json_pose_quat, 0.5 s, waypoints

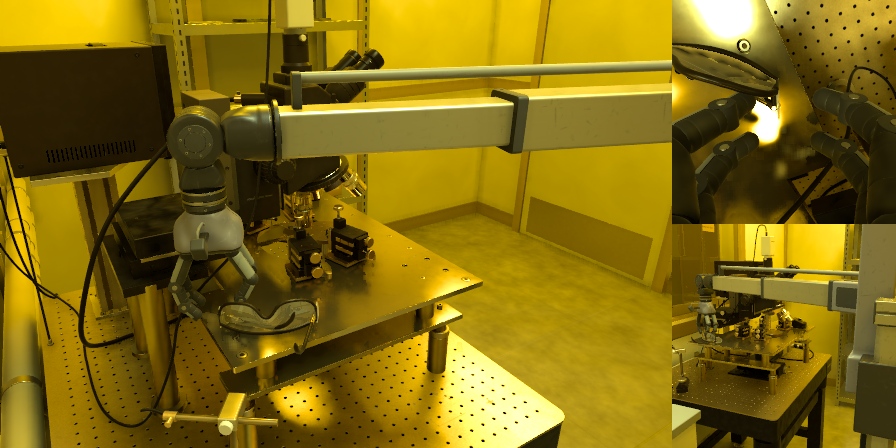R 408 1004 1015, -1 -1 -100, 41 91 -1, 41, tips 18 -28 146, 18 29 147, -18 29 146, -18 -29 147. Camera -242 1179 1406, 80 -46 -38, -51 -86 -1
{"arm": {"position": [0.408, 1.004, 1.015], "rotation": [0.004, -0.209, -0.978, 0.004], "gripper": 0.041, "thumb": [0.018, -0.028, 0.146], "index": [0.018, 0.029, 0.147], "middle": [-0.018, 0.029, 0.146], "ring": [-0.018, -0.029, 0.147]}}

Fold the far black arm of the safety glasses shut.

{"arm": {"position": [0.417, 0.997, 1.014], "rotation": [-0.002, -0.207, -0.978, 0.002], "gripper": 0.044, "thumb": [0.018, -0.032, 0.148], "middle": [-0.018, 0.029, 0.147]}}
